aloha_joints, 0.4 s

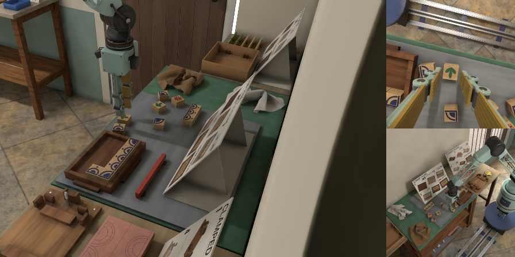R joints 26 36 103 -1 42 59, 712 -334 910, -1 -1 -100, 100 9 -1, 47. Torso joints 41. Base. Camera -201 -897 1645, 75 24 -61, 35 -93 7
[0.451, 0.623, 1.794, -0.013, 0.730, 1.035, 0.26, 0.041, 0.000, 0.000, 0.000]

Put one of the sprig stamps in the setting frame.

[0.455, 0.638, 1.807, -0.002, 0.696, 1.011, 0.26, 0.041, 0.000, 0.000, 0.000]
